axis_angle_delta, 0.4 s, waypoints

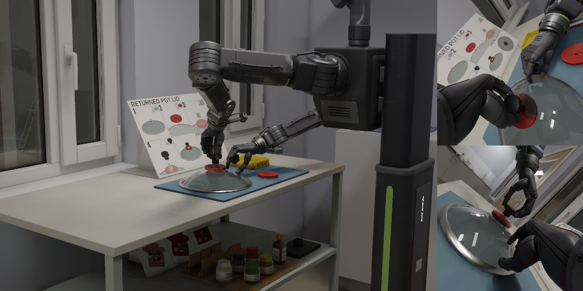R 475 46 43, 25 47 -85, 40 75 53, 18, tips 13 18 104, 13 61 106, 5 36 63, -8 34 56, -18 33 50. L 473 140 106, -3 1 -100, -81 58 3, 34, tips 9 -17 104, 18 -63 105, 3 -64 105, -10 -58 103, -23 -59 92. Base. Camera -732 1701 494, 60 -78 -18, -79 -61 0

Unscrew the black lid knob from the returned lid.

right position: 0.0 0.1 -0.3; rotation: 0.97 -0.22 0.06 0.3; gripper: 2.2; thumb: 0.1 -0.4 0.0; index: -0.1 0.0 0.0; middle: 0.0 0.0 0.0; ring: 0.0 0.0 0.0; little: 0.0 0.0 0.0
left position: 0.4 -0.2 0.0; rotation: -0.01 -0.01 1.00 49.9; gripper: 1.9; thumb: 0.5 -1.8 -0.4; index: -0.1 1.1 -0.2; middle: 0.1 0.8 -0.2; ring: 0.0 0.0 0.0; little: 0.0 0.0 0.0
base: 0.0 0.0 0.0
